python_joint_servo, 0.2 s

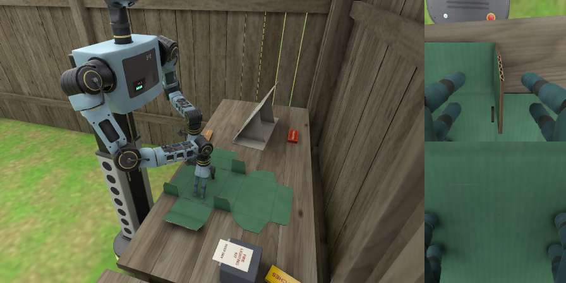R joints 17 4 -54 78 16 -85 -41, 361 -4 14, 0 0 -100, -4 100 0, 112, tips 19 -67 131, 19 68 131, -19 67 130, -19 -67 131. L joints -19 25 -34 121 9 -92 -48, 244 145 57, 0 1 -100, -3 100 1, 55, tips 19 34 132, 19 -37 132, -19 -46 131, -19 46 131. Torso joints 837. Base. Camera 715 -742 808, -32 76 -56, 92 39 -1
right.servo_j([0.300, 0.074, -0.950, 1.361, 0.283, -1.486, -0.710])
right.gripper.move(0.112)
right.move_thumb(0.019, -0.067, 0.131)
right.move_index(0.019, 0.068, 0.131)
right.move_middle(-0.019, 0.067, 0.130)
right.move_ring(-0.019, -0.067, 0.131)
left.servo_j([-0.325, 0.441, -0.589, 2.119, 0.155, -1.602, -0.833])
left.gripper.move(0.055)
left.move_thumb(0.019, 0.034, 0.132)
left.move_index(0.019, -0.037, 0.132)
left.move_middle(-0.019, -0.046, 0.131)
left.move_ring(-0.019, 0.046, 0.131)
torso.move(0.837)
base.move(0.000, 0.000, 0.000)

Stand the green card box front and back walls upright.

right.servo_j([0.299, 0.071, -0.948, 1.331, 0.288, -1.462, -0.716])
right.gripper.move(0.104)
right.move_thumb(0.019, -0.062, 0.132)
right.move_index(0.019, 0.067, 0.131)
right.move_middle(-0.019, 0.065, 0.131)
right.move_ring(-0.019, -0.069, 0.129)
left.servo_j([-0.322, 0.440, -0.588, 2.119, 0.158, -1.607, -0.834])
left.gripper.move(0.023)
left.move_thumb(0.019, 0.008, 0.125)
left.move_index(0.019, -0.022, 0.130)
left.move_ring(-0.019, 0.046, 0.132)
torso.move(0.836)
